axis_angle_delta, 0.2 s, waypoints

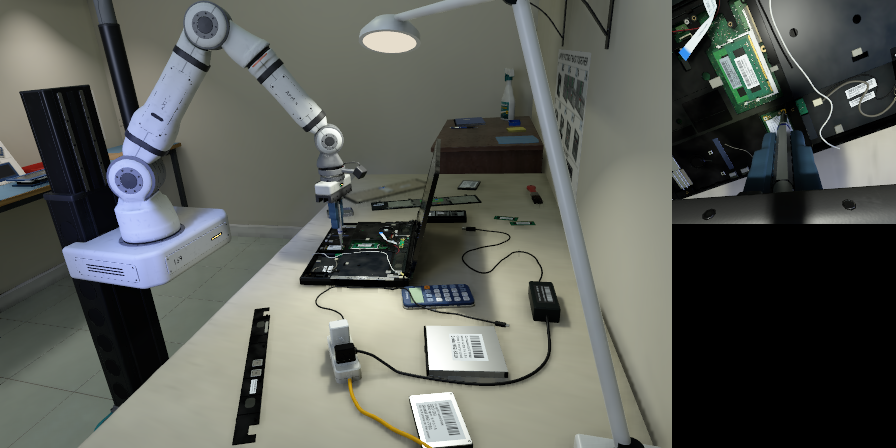R 497 214 92, 1 -1 -100, -11 -99 0, 11. Base. Camera 962 -798 505, -39 85 -35, 92 39 -9

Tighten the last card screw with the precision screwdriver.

position: 0.1 0.3 -0.6; rotation: 0.03 0.01 -1.00 30.5; gripper: 0.0
base: 0.0 0.0 0.0
